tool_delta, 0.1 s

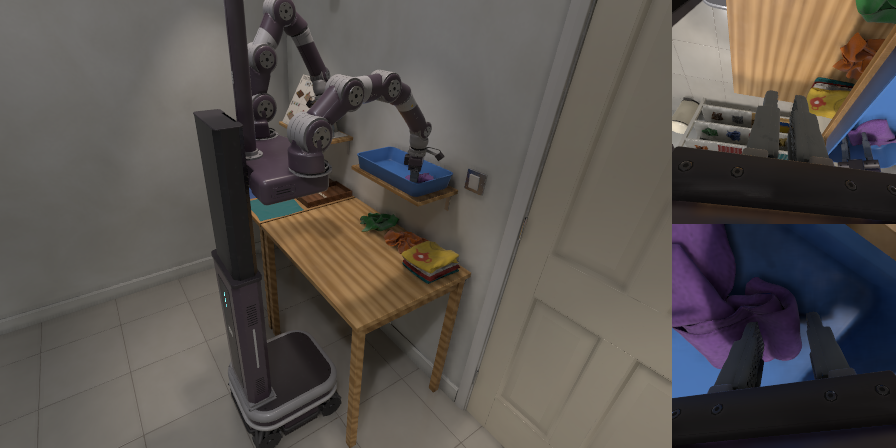R 326 604 1384, 2 100 7, -30 8 -95, 43. L -19 443 1471, 16 95 -26, 84 0 54, 14. Base. Camera 951, 1 50 86, 100 -2 0

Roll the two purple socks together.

R500499502 L500500500 B500500500
